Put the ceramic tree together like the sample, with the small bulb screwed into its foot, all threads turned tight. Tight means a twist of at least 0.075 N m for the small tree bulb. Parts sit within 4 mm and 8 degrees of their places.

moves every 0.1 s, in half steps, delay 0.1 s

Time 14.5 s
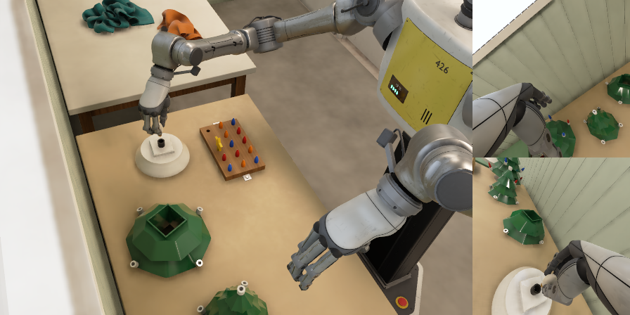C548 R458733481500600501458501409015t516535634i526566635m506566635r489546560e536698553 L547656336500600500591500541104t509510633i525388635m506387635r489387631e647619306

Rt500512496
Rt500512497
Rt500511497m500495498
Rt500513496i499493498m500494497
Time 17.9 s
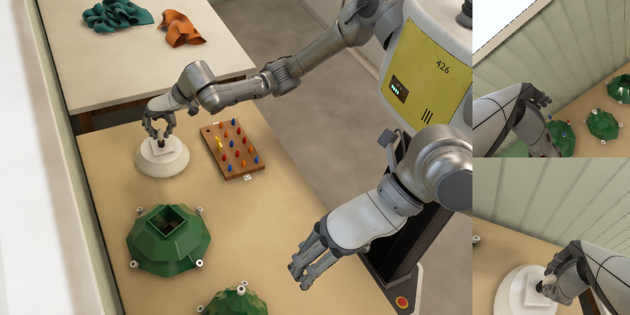C548 R458740480498600499402498518014t516535634i526565635m506565635r489546560e550723523 L547656336500600500591500541104t509510633i525388635m506387635r489387631e647619306

R501500498502576501500t499514496
R501500498502562501500t499514496
R501500498502540501500t499514496
Rt499513496
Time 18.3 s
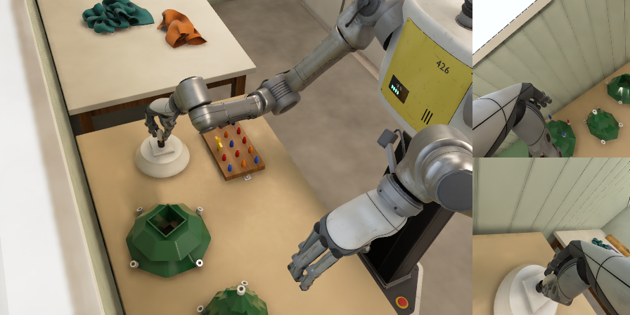C548 R458740480497600501422498563014t516535634i526565635m506566635r489546560e547723509 L547656336500600500591500541104t509510633i525388635m506387635r489387631e647619306

R500500500500504500500t499513496
Rt499513496
Rt499512496
R500500500501498498500t499506498i499497499m500497499
R500500500499492498500t500499500i500501500m500499500
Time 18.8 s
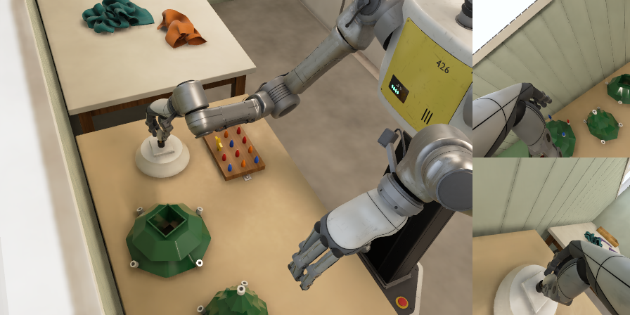C548 R458740480498600501425497566014t516535634i526565635m506566635r489546560e547723508 L547656336500600500591500541104t509510633i525388635m506387635r489387631e647619306

R499500502495476495500m500501500
R497500503492456490500t500499500m500501500
R495500503490428481500i500501500m500501500e489486559
R495500503491404471500t500499500i500502500m500502500
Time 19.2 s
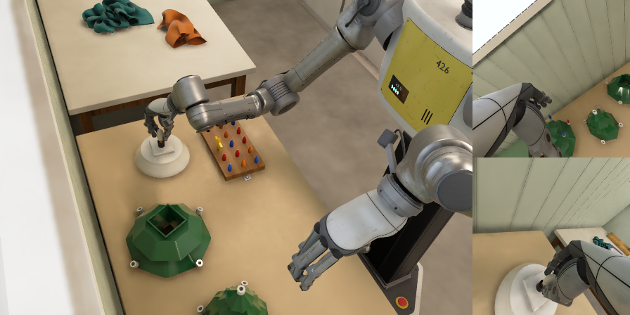C548 R458740480504600498412504547018t516533634i526567635m506568635r489546560e546722516 L547656336500600500591500541104t509510633i525388635m506387635r489387631e647619306

R495498503495390466500t499495500i500506500m500506500r500499501
R494496500498386467500t499493500i500506500m500508500r500498505
R495496495505386466500i500505500m501505500r500499507
R498494491512384468500t500497500r500500507
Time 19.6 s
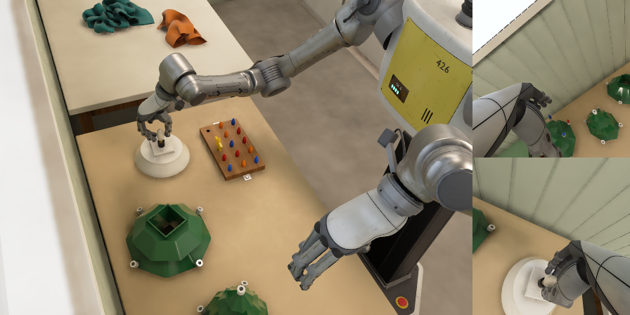C548 R457741480526596510408528472029t515528634i526572635m506574635r489545563e536711527 L547656336500600500591500541104t509510633i525388635m506387635r489387631e647619306

R500494492515386475500r500499506
R506496493514386485500t500501500i500501500r500499504
R509496496510386494500r500499503
R511496499504384499500
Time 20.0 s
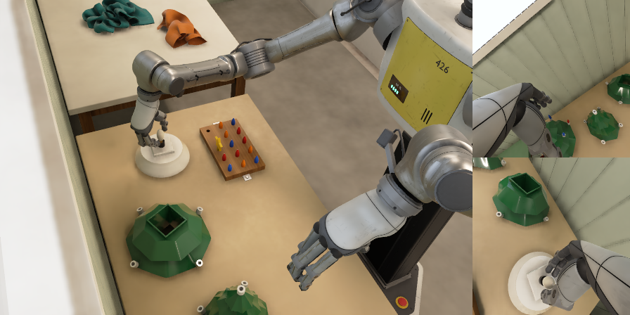C548 R457740479519589542462546420032t515527634i526574635m507575635r489544570e525699527 L547657336500600500591500541104t509510633i525388635m506387635r489387631e647618306

R512498503501384498500
R512498503501386498500
R511498507500386500500
R511496507500386500500
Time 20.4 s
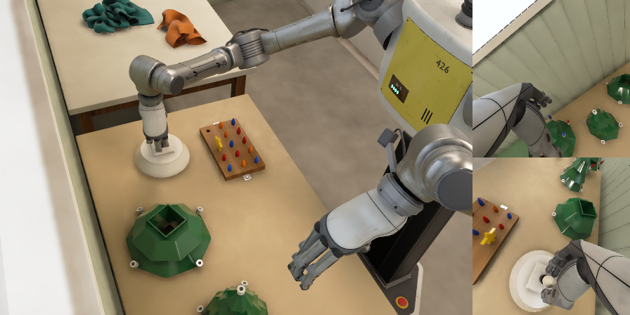C548 R458740479482588544534547419031t515527634i526575635m507575635r489544571e522693531 L547656336500600500591500541104t509510633i525388635m506387635r489387631e647618306

R510498511501386498500
R507498512501386498500
R505498512500386500500
R503498513500386500500e494478517
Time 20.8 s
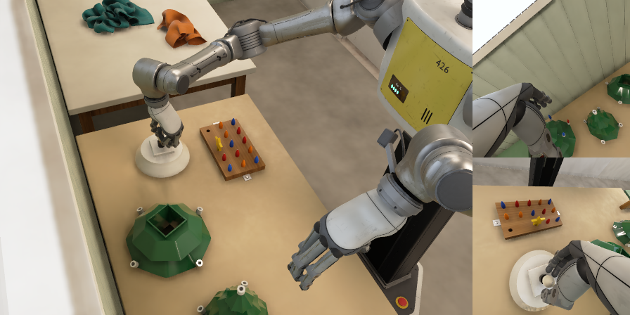C548 R458740480455588516583547470031t515527634i526575635m507575635r489544571e520688536 L547656336500600500591500541104t509510633i525388635m506387635r489387631e647618306

R501498513500386500500
R499498512500386500500e485456525
R497498510500400500500e484450523
R498498508501420498500
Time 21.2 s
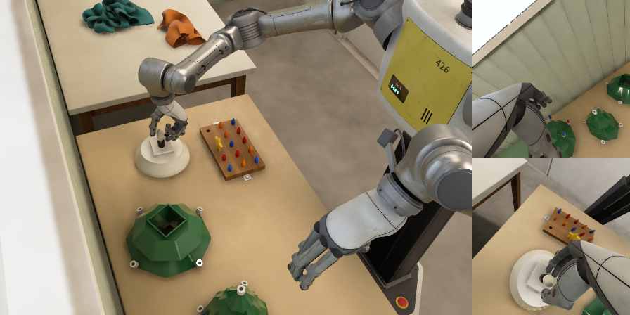C548 R458740481458588478578548540031t515527634i526575635m507575635r489544571e519680542 L547656336500600500591500541104t509510633i525388635m506387635r489387631e647619306

R501498504501448498500
R501498502500476500500
hold
hold
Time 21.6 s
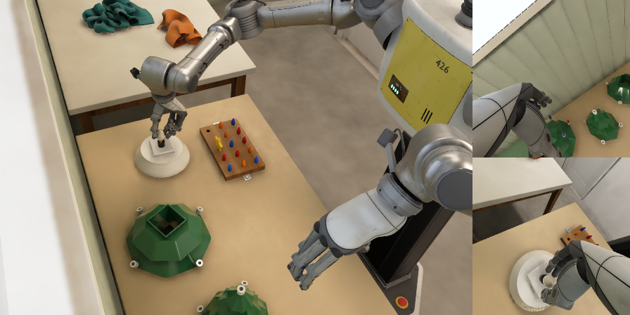C548 R458740481467588466562547563031t515527634i526575635m507575635r489544571e518678544 L547656336500600500591500541104t509510633i525388635m506387635r489387631e647619306

Rt500501500i500499500m500498500
Rt501504500i500495500m500495500
Ri500492500
Rt501504500i500496500m500495500
Rt500503500i500495500m500495500
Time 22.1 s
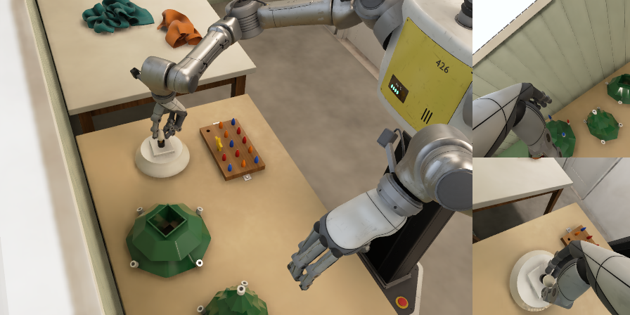C548 R458740481467588466562547563023t515531634i526569635m507570635r489544571e518678544 L547656336500600500591500541104t509510633i525388635m506387635r489387631e647619306

Rt500503500i499500500
Ri500498499m500499499
Rt500508498i499496499m499497498r500500498
Rt501514496i499493498m499494497r500500497
Rt501514495r500500497
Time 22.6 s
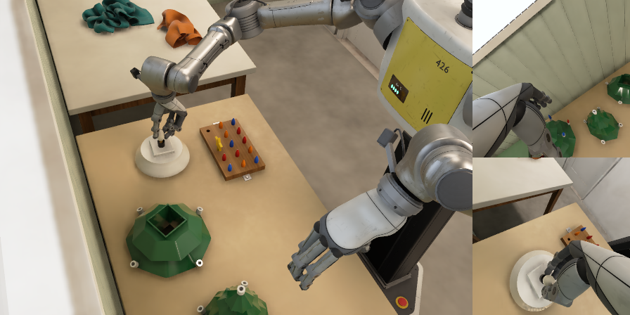C548 R458740481467588466562547563019t516533634i525567635m507568635r489544569e518678544 L547656336500600500591500541104t509510633i525388635m506387635r489387631e647619306

R502498501500506500500t501515496i499492498m500493498r500500497
R504498499500526500500t500509498i499494499m500495499r500500497
R505498497500552500500t500509498r500500497
R505498495500578500500t500509497r500501497
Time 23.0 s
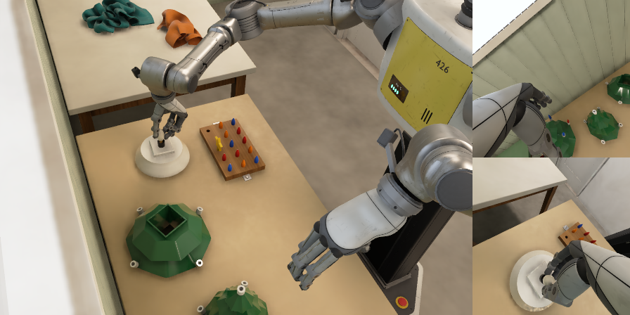C548 R458740481462588474573547550018t516532634i525567635m507567635r489544566e518679542 L547656336500600500591500541104t509510633i525388635m506387635r489387631e647619306

R504498493499596502500t500510497r500501497
R504498491499604502500t500511497r500501497
R503498490498606499500t500510497r500501497
R501498490498606499500t500510497
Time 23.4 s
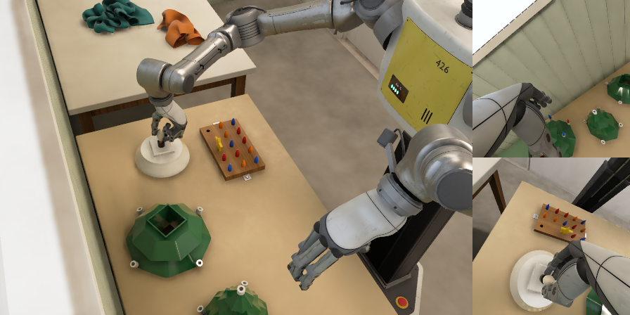C548 R458740480454588506588547489018t516533634i525567636m507567635r489545562e519684538 L547656336500600500591500541104t509510633i525388635m506387635r489387631e647619306

R498498491500606500500t500510497r500501498
R496498491499606502500t500510497r500501499
R496498493499606502500t500510497m500496498
R493498494499606502500t500510497
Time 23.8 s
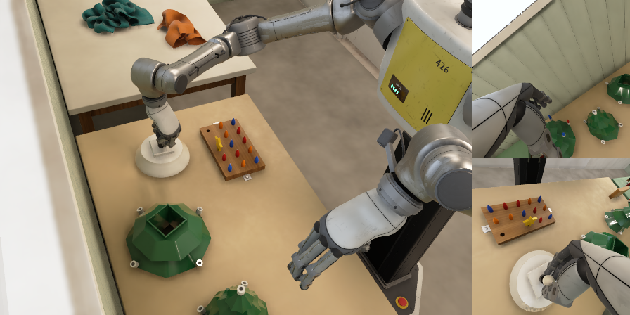C548 R458740480471588537555547431018t516532634i525567636m507567635r489546560e520688534 L547656336500600500591500541104t509510633i525388635m506387635r489387631e647619306

R493498496500606500500t500512497
R492498498499604502500t499510497
R492498500499604502500t499511497
R491498502499606502500t499510498e512528485
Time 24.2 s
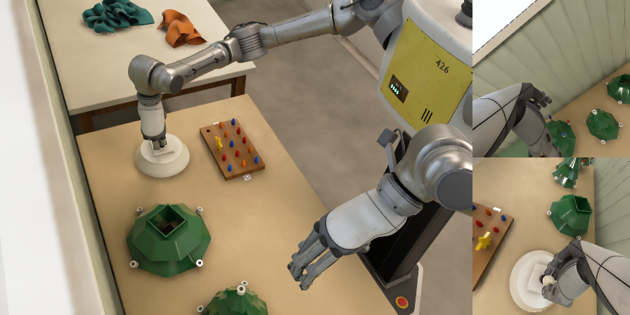C548 R458740480504588546493547412018t516532634i525566636m507567635r489546560e522693532 L547656336500600500591500541104t509510633i525388635m506387635r489387631e647619306

R491498504500608500500t499512497e513530481
R493498504502606501500t500514496i499494498m500495498
R494498507502604501500t500516495
R496498507502606501500t500516495
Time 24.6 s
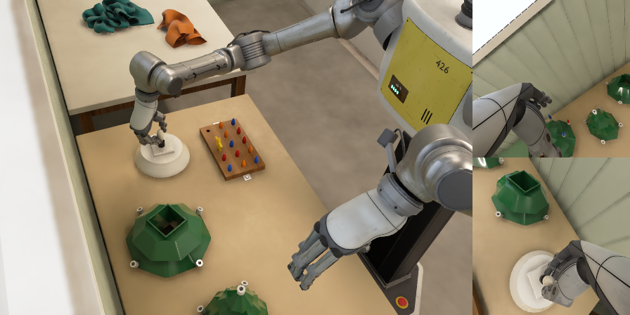C548 R457740480536588530433547442018t516532634i525566635m507566635r489546560e525699529 L547656336500600500591500541104t509510633i525388635m506387635r489387631e647619306

R497498510500602500500t500516495i499494498
R498498508502584501500t500515495
R500498506502562501500t499515496
R501498502502532501500t499515496
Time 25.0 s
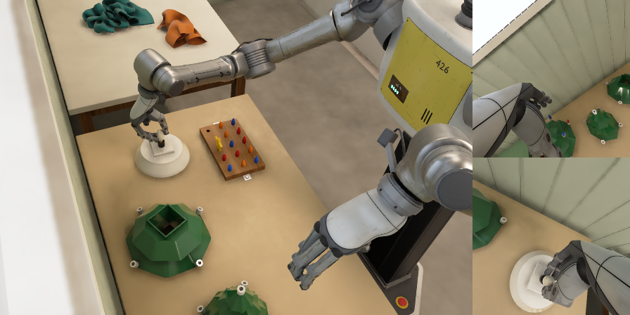C548 R457740480547588503412547492018t516532634i525566635m507566635r489546560e529704527 L547656336500600500591500541104t509510633i525388635m506387635r489387631e647619306

Rt499516495
Rt499516495
R500498500500500500500t499516495
Rt499516495
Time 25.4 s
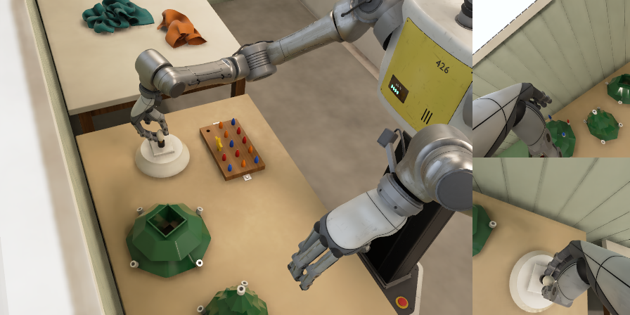C548 R457740481547588501412547497018t516532634i525566635m507566635r489546560e529704526 L547656336500600500591500541104t509510633i525388635m506387635r489387631e647619306

Rt499516495
R502498501501496498500t499511497i499496499m500497499
R502498499501492498500t500503500i500499500m500499500
R501498498500486500500t500499500i500501500m500501500
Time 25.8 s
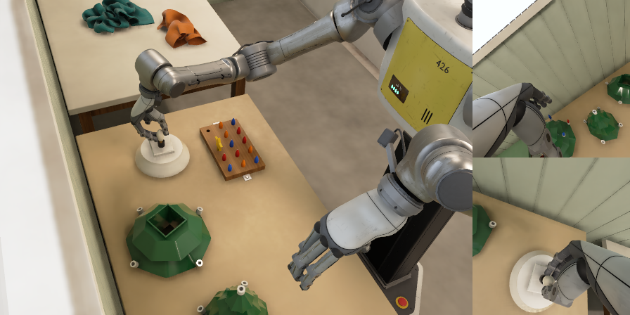C548 R457740480547588502412547495019t515532634i525566635m507566635r489546560e529704526 L547656336500600500591500541104t509510633i525388635m506387635r489387631e647619306

R503498497500468500500
R503498497500446500500t500500499i500501500m500501500
R505498495500422500500t500500499i500502500m500502500
R506498493500406500500t500497500i500504500m500504500
